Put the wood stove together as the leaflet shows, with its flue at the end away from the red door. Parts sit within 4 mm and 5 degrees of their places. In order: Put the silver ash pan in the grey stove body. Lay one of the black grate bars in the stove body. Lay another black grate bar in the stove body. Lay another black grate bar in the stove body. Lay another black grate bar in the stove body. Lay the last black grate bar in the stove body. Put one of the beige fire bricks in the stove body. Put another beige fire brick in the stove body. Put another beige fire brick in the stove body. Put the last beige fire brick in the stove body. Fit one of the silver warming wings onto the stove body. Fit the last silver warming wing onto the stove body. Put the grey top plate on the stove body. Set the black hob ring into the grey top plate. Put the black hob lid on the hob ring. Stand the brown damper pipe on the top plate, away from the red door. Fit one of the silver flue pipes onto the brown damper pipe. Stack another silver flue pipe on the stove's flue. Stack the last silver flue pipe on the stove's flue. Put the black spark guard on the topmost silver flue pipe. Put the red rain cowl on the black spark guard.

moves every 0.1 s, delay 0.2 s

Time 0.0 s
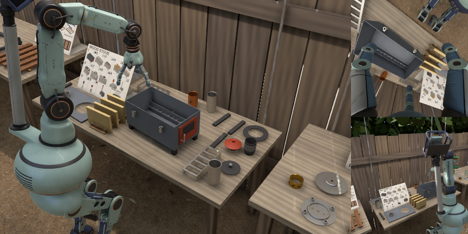C535 R448707631500600500418500558142t500418647i571541647m429541647e376614592

hold
R500498500
R500492500e500492500
R500484500e500484500
R501478501e500479499
R501473501500500500500e499479499
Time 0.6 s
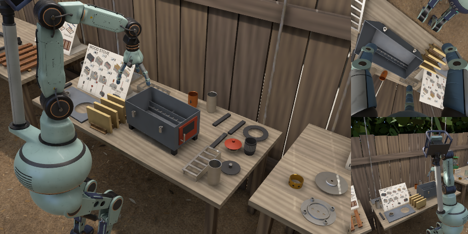C535 R448704631500600500418500558142t500418647i571541647m429541647e376613592

R500475500e499479499
R500477500e500478499
R501480501e501477500
R501480501e501477500
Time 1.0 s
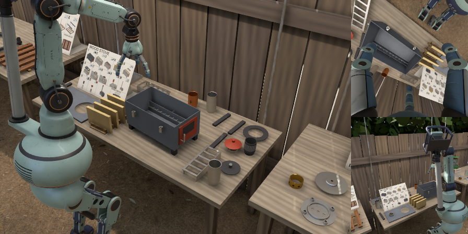C535 R448693632500600500418500558142t500418647i571541647m429541647e375604591

R500480500e501477500
R500480500e501477500
R500482500e502477500
R500489500e503477501
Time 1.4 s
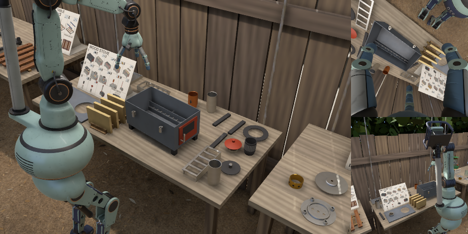C535 R448684632500600500418500557142t500418647i571541647m429541647e376594591

R499497499e503485501
hold
hold
hold
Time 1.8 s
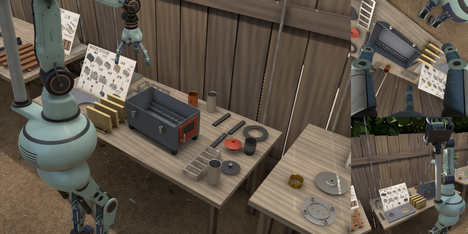C535 R448680632499600500418499558142t500418647i571541647m429541647e377585591

hold
R500499513500504500500t500503500i497498500m503498500
R499500526500508500500t500512500i490494500m510494500
R497503540500513500500i490494500m510494500
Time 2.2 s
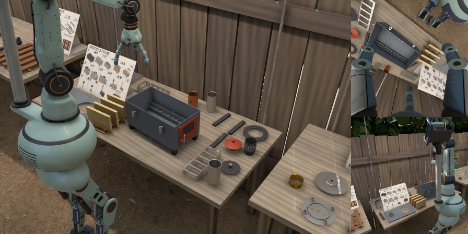C535 R448680632500600500419500558142t500418647i571541647m429541647e377585591

R496505550500517500500t500510499i491495499m509495499
R496509557501520500500t500507500i491495500m509495500
R496515558501521500500t500505500i490495500m510495500
R496522556501521500500t500505500i490494500m510494500
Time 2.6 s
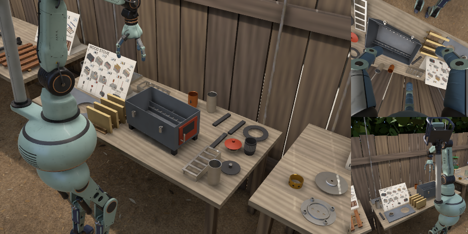C535 R446682650500600499433500574119t500432647i558534647m442534647e383586597

R496529553501522500500t500506500i490494500m510494500
R497538545501521500500t500508500i490494500m510494500
R498545538502519500500t500508500i490494500m510494500
R499549526502516500500t500509500i490494500m510494500
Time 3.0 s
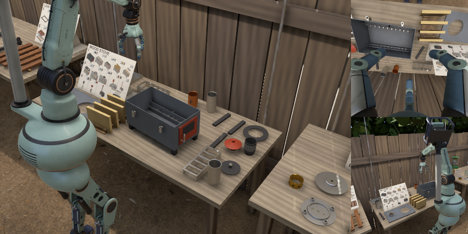C535 R444693674500600499460501592096t500439647i546527647m454527647e393591611

R499550517501514500500t500509500i490494500m510494500
R499540508501510500500t500509500i489494500m511494500
R500528503501506500500t500511500i489494500m511494500
R500514500t500512500i494497500m506497500
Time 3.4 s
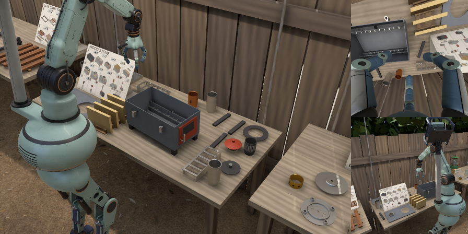C535 R444711683500600499480501598073t500449647i536521647m464521647e401599625

Rt500512500i495497500m505497500
Rt500512500i497498500m503498500
Rt500503499i494497498m506497498
Rt500509497i485491494m515491494
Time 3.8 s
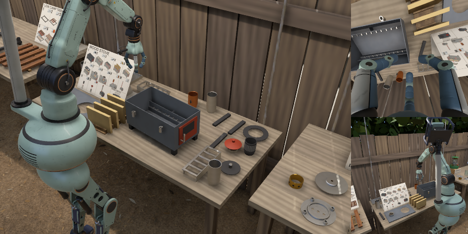C535 R444719684500600500486500599047t500465647i526515647m474515647e403602628

Rt500504499i496497499m504497499
Rt500510498i492495497m508495497 B501502500
Rt500500502i508505503m492505503 B503505500
B505509499
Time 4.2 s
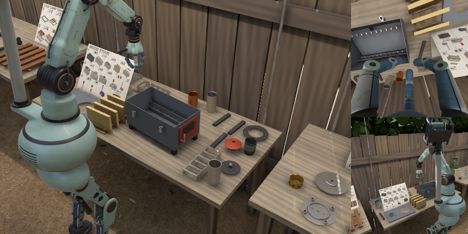C535 R444719684500600500486500599027t500473645i517509644m483509644e403602628

B506513499
Rt500498500 B508517499
Rt500499500 B510520499
B512523498
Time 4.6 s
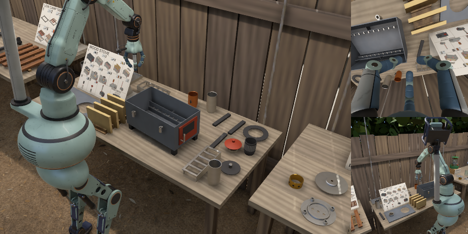C535 R442719688499600500486500599038t500473647i523513646m477513646e401602632

B513525498
B514528498
B515531498
B516533498
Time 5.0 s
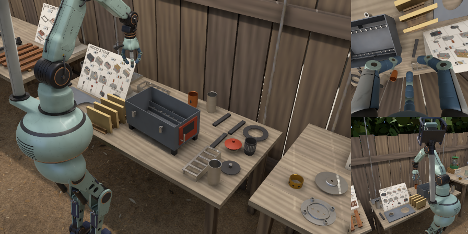C535 R437719698500600500486500599039t500472647i524514646m476514646e396602641

B518534498
B519536498
B519538497
B519538497
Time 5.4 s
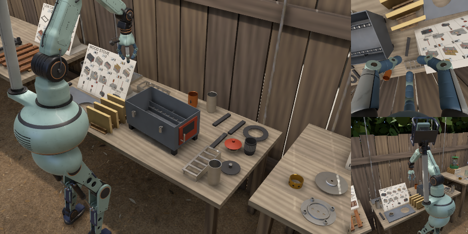C535 R429718712500600500487500599039t500472647i524514646m476514646e389602655

B519538497
B519538498
B519538498
B519537498
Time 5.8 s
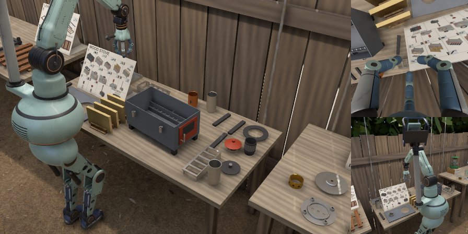C535 R421719728500600500488500599039t500472647i524514646m476514646e381602671

B519536497
B518535497
B517533498
B515531498
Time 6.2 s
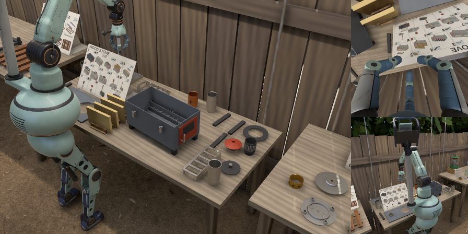C535 R414719744500600500488500599039t500472647i524514646m476514646e373602687

B514529498
B513526498
B512523499
B511520499
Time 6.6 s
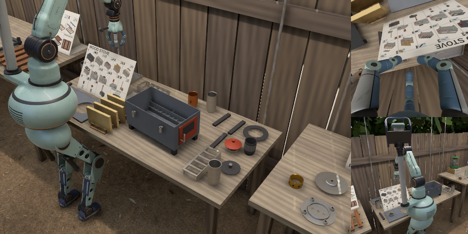C535 R408719757500600500489500599039t500472647i524514646m476514646e366602701

B509517499
B507514499
B504510499
B502506499
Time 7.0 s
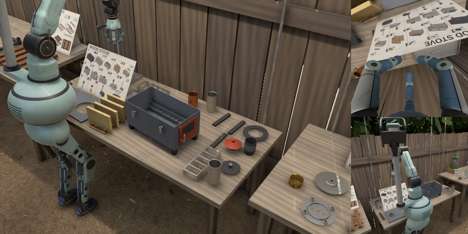C535 R404719765500600500489500599039t500472647i524514646m476514646e362602710

hold
hold
hold
hold
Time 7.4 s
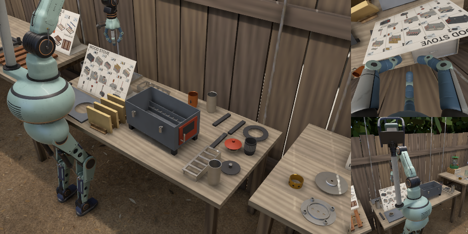C535 R403719767500600500490500599039t500472647i524514646m476514646e360602713

hold
R498500512500503500500
R497501526500507500500
R495505541500510500500
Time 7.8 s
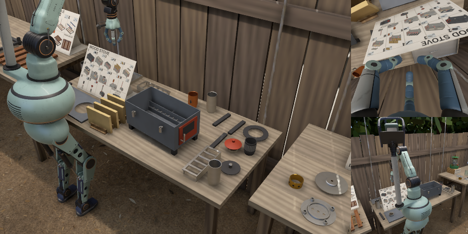C535 R403719767500600500490500600039t500472647i524514646m476514646e360602713

R493509551500513500500
R492516555500515500500
R493522555501516500500
R494529551501517500500
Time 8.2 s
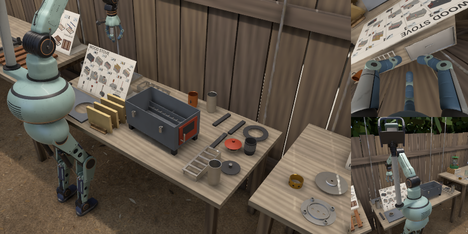C535 R400721786499600499507501600039t500472647i524514646m476514646e362609723

R494537548501517500500
R494544542501515499500
R496550536501515499500
R497553528501514500500
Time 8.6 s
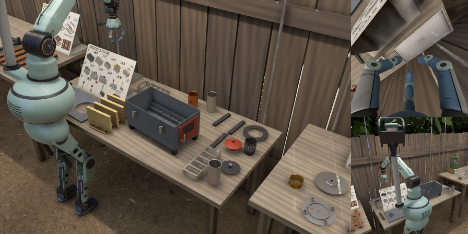C535 R397735808499600499531501595039t500472647i524514646m476514646e364626739

R498557522501513500500
R498558517501511499500
R499559513501510499500
R500558508501509500500
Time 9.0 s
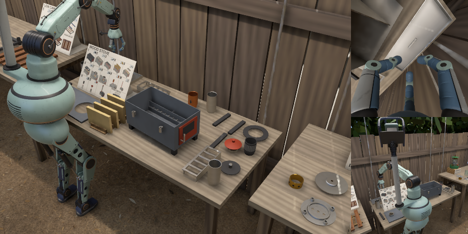C535 R396759819500600499550501587039t500472647i524514646m476514646e365648751

R500554505501507500500
R501542502501506500500
R500528501501504500500
R501513500
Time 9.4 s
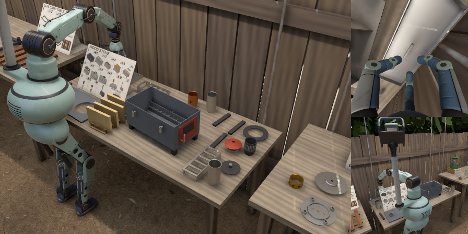C535 R395783822500600499560501580039t500472647i524514646m476514646e366671756

hold
R500501499
hold
R500501500
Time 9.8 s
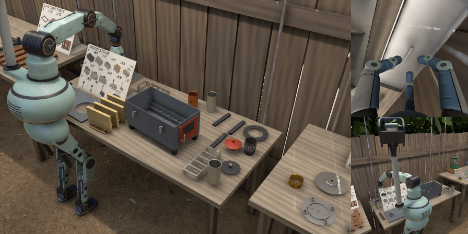C535 R395788822500600499562501578039t500472647i524514646m476514646e366677756

R500507499
R500515498501499499500
R500519498
R500520499
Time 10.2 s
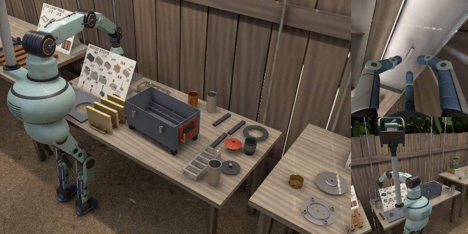C535 R395789822500600499562501578039t500472647i524514646m476514646e366678756

R501519499
R501515500
R500508500
hold
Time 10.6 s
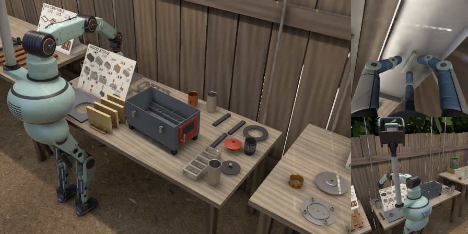C535 R395798821500600500562500579039t500472647i524514646m476514646e366685756

R500500501
hold
R500500500
Rt500506500i495497500m505497500
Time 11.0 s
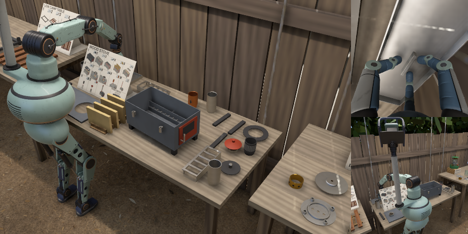C535 R395800821500600500561499579039t500472647i524514646m476514646e366688756

Rt500512500i490494500m510494500
Rt500512500i490494500m510494500
Rt500508500i492495500m508495500
Rt500507497i492495496m508495496
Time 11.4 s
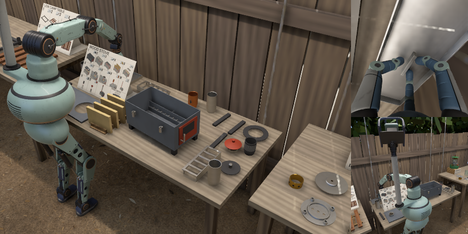C535 R395800821500600500561499579025t500481647i518510647m482510647e366687756

Rt500504500i496498500m504498500
Rt500507497i493496496m507496496
Rt500514493i486490491m514490491
Rt500519488i480486485m520486485
